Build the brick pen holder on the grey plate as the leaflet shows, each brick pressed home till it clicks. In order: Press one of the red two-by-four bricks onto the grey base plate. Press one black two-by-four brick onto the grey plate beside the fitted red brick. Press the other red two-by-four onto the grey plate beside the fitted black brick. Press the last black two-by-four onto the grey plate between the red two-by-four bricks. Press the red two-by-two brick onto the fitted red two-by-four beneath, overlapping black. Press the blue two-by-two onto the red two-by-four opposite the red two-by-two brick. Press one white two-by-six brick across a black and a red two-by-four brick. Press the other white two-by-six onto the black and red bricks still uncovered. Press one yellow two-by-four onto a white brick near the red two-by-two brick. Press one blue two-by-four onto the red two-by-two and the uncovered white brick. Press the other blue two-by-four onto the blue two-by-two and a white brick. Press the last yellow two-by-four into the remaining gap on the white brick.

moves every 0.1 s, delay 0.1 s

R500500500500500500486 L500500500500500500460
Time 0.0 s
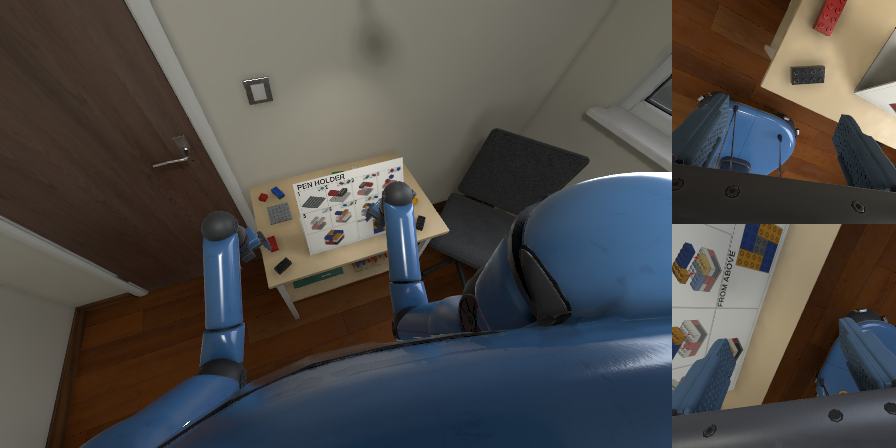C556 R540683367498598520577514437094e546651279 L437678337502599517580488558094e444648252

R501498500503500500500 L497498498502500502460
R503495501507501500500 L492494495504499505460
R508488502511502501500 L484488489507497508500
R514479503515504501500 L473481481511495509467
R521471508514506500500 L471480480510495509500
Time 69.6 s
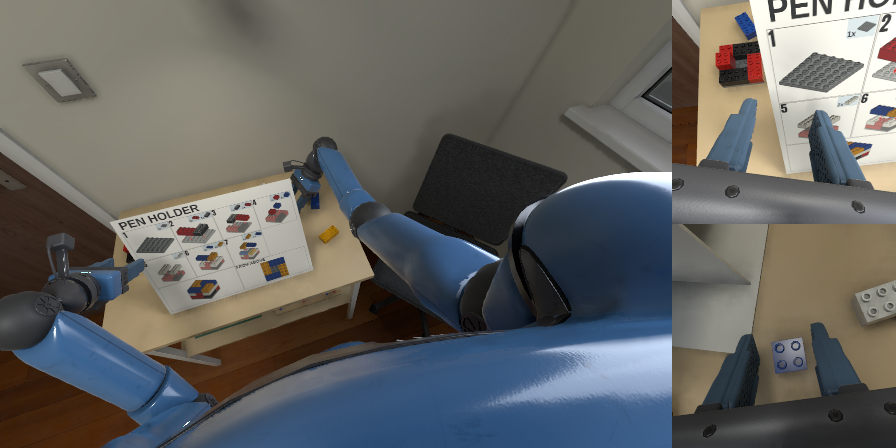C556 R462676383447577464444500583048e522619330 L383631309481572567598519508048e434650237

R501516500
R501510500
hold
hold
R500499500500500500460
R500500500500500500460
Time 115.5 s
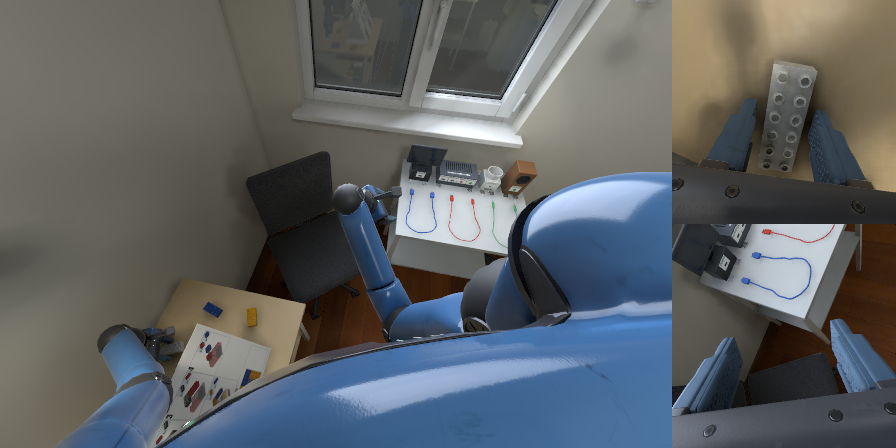C556 R542659371556571543536527410080e540650280 L356744279505600501521499402048e412642245

L500500500
hold
L500499500500500500464
hold
hold
L500498500
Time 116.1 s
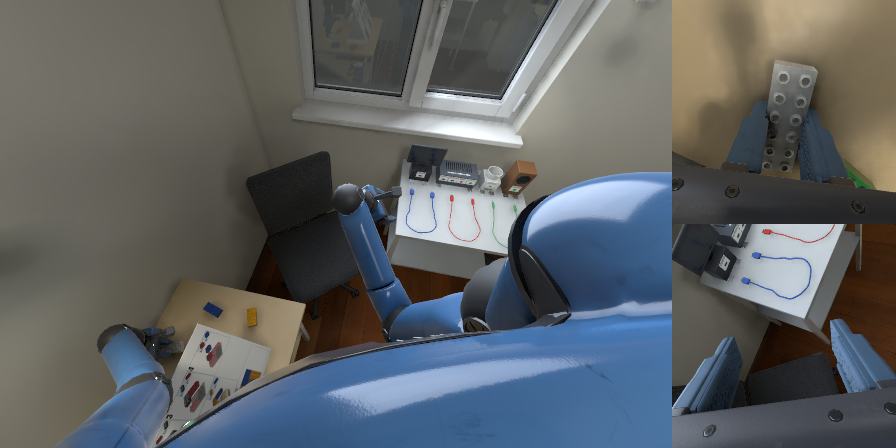C556 R542659371556571543536527410080e540650280 L356743279505600500521499402030e412642245

L500487501501500501500
L501475504501499501500
L506466515501499501500
L511461528501498502500
L516462535501497502500
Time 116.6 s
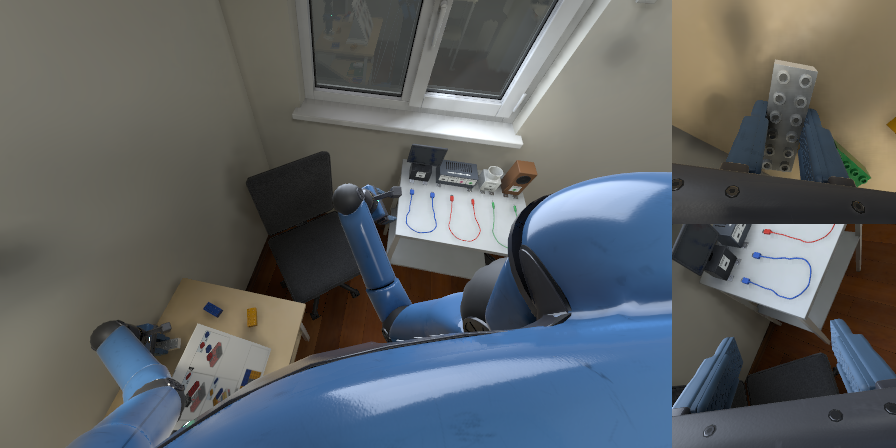C556 R542659371556571543536527410080e540650280 L357734282504600502522501402030e418645242

L519465539502497501500
L520467540502497501500
L519467540501496500500
L519468540501495500500
L520468541501495500500
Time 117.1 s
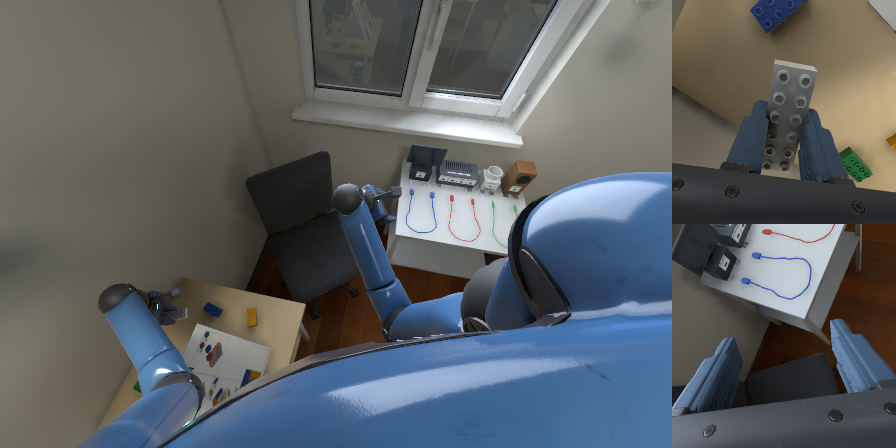C557 R542659371556571543536527410080e540650279 L366714302500600504528504404030e424646246

L521469540501495499500
L520468540501494499500
L521469540500493498500
L521469541500492498500
L521469540500492498500
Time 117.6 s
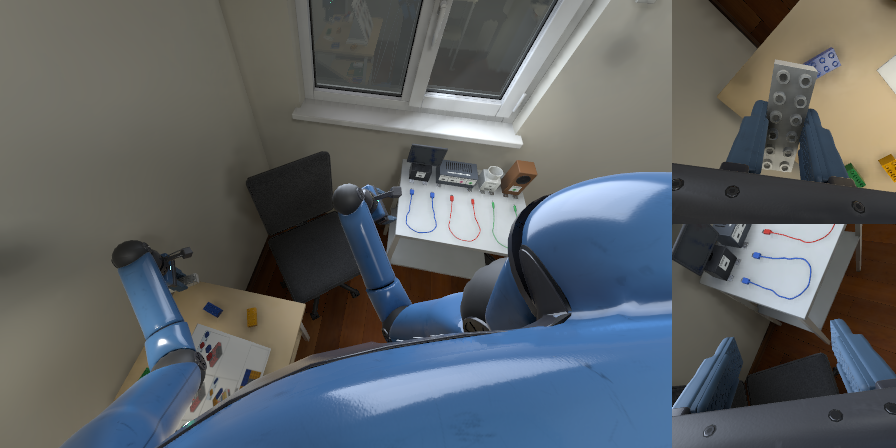C556 R542659371556571543536527410080e540650280 L378697325501600505539504408030e424643257

L521468539500492498500
L521468539499491499500
L521468539499491499500
L521468539500492499500
L520469537500492498500
